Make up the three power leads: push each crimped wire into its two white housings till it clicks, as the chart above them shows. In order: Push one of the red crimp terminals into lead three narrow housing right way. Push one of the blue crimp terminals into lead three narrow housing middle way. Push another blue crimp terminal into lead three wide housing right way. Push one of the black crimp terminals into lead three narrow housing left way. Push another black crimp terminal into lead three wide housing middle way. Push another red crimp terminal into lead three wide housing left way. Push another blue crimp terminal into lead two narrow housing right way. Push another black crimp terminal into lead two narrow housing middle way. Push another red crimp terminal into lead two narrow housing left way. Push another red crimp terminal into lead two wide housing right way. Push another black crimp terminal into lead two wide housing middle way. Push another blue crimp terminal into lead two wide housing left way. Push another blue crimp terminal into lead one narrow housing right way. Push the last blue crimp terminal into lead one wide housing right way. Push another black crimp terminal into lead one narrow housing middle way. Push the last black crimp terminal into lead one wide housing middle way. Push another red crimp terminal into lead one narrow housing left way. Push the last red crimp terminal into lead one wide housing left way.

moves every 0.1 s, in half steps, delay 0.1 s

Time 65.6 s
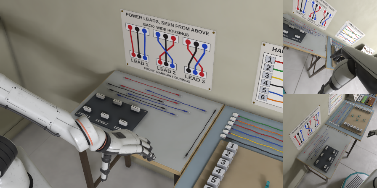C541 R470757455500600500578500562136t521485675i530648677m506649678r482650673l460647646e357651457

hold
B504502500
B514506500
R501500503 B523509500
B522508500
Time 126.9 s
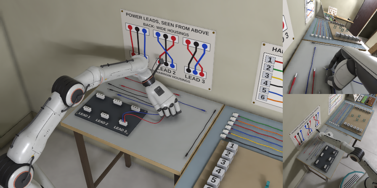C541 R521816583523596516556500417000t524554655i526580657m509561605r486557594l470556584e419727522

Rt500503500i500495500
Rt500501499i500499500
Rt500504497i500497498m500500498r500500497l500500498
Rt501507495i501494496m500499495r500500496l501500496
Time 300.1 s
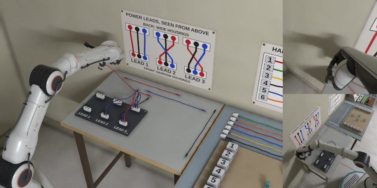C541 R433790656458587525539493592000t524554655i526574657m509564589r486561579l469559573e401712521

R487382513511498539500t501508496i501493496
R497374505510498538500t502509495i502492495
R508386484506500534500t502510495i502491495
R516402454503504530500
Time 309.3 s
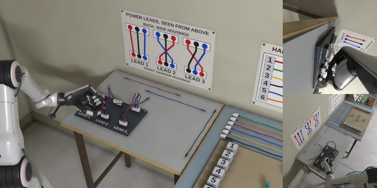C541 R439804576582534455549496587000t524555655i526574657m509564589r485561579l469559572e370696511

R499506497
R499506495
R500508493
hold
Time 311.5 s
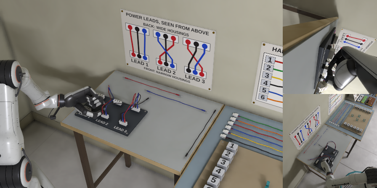C541 R439806576583534455549495587000t523555655i526574657m509564589r485561579l469559572e370697513

R500504496t500498500i500502500l501500500
Rt500497500i500503500l501500500
R502502497t500496500i500503500
R502500497t501492500i499512500m500499506r500497504l501498503
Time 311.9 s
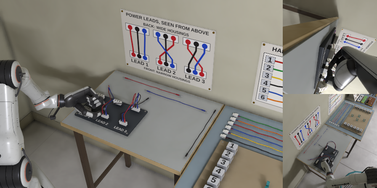C541 R439806575583534455549495587000t523553655i526576657m509564589r485562579l469559572e370697513

R501500498t501495500i498513500r500498504
R497498501t501498500i498511500m500500508r500497509l501497508
R492492502i499501500m499500509r500499506l500499505
R483482509504498500500i500497500m499500508l501499503
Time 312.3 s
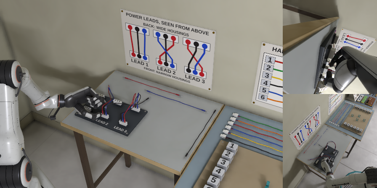C541 R439806575583534455549495587008t524547655i525589657m509563596r486559585l469557577e370697513

R476470513508496502500m500498506r500500503l501500502
R475452518520500510500m500500503r500500503l501500502
R480438521532506517500m500500502r500500503l501500502
R489436522539514524500i500499500r500500503l500500503
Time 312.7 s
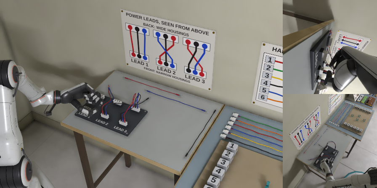C541 R434800579582540459548490587005t524547655i525587657m509561604r486558590l469556581e368694508

R501442522541520529500
R509452524541522529500r500499502
R513456529543522530500l501500501
R514468534542522532500
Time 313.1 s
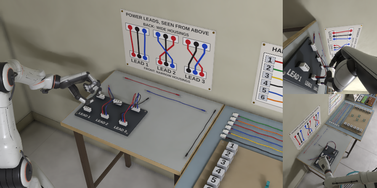C541 R433789584566566465563476574005t524548655i525586657m509562605r486558593l469556584e369688496

R516474540541524534500
R515484541539524533500
R515488544540524531500
R517494545538524530500
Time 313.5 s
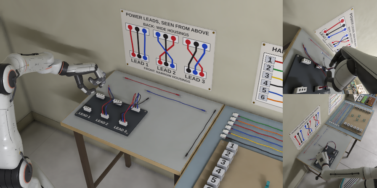C541 R435785594541589479581475553005t524548655i525586657m509562605r486557594l470556585e372687494

R519496546539524533500
R519500551539524533500
R520506556537524532500
R521518562535524530500
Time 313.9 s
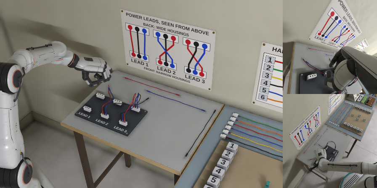C541 R437785607516599501594485529005t524548655i525586657m509562605r486557594l470556585e376689497

R522530564532524528500
R518540555518514517500
R513542540
R506526517500500500500
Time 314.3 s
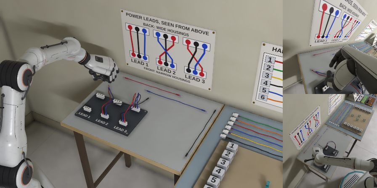C541 R441792622497598520599500512005t524548655i525586657m509562605r486557594l470556585e381694507

R501508503
hold
hold
hold
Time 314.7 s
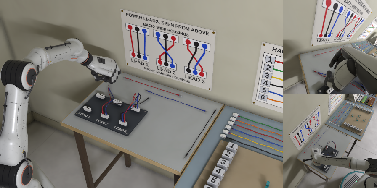C541 R442795625497598520599501512005t524548655i525586657m509562605r486557594l470556585e383697510

hold
hold
R504518505509496501500
R507538511515490502500
